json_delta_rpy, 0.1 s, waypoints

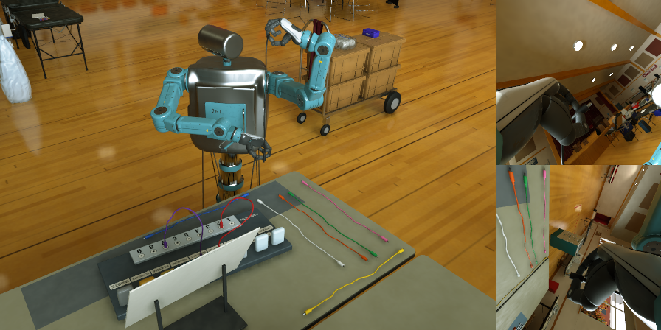R 485 218 339, 69 58 -43, -64 76 0, 2, tips 18 33 106, 19 56 107, 6 44 72. L 371 198 798, -16 -88 -44, 8 43 -90, 1, tips 18 -35 106, 18 -57 108, 6 -45 62. Base. Camera 1981 290 1244, -84 -8 -53, -10 100 0

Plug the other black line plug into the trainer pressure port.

{"right": {"rotation": {"roll": 0.1, "pitch": 0.0, "yaw": -0.2}, "grip": 0.00, "thumb": {"thumb_x": 0.0, "thumb_y": 5.0, "thumb_z": -2.0}, "index": {"index_x": 1.0, "index_y": -6.0, "index_z": -2.0}, "middle": {"middle_x": 0.0, "middle_y": 0.0, "middle_z": -3.0}}, "left": {"position": {"x": -0.1, "y": -0.4, "z": 0.0}, "rotation": {"roll": 0.5, "pitch": 0.5, "yaw": 0.1}, "grip": 0.00, "thumb": {"thumb_x": 0.6, "thumb_y": -6.4, "thumb_z": -2.9}, "index": {"index_x": 1.5, "index_y": 7.5, "index_z": -4.5}, "middle": {"middle_x": 0.0, "middle_y": -0.6, "middle_z": 0.7}}, "base": {"forward": 0.1, "left": 0.1, "turn_left": 0.0}}
